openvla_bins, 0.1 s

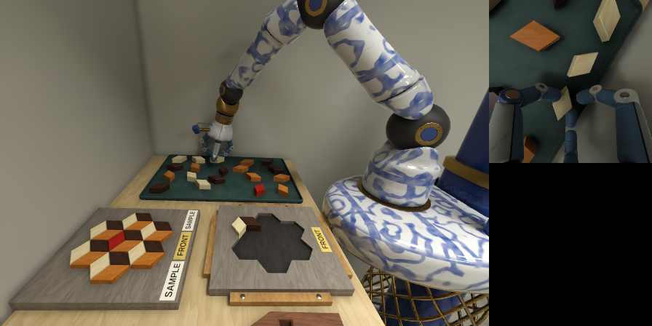R -114 -20 811, -29 81 51, -1 -54 84, 27, tips 0 -24 132, 16 9 130, -19 12 132. Base. Camera 338, 5 -91 -41

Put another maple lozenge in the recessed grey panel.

129 121 124 128 128 128 20 128 128 128 128 128 128 128 128 128 128 128 128
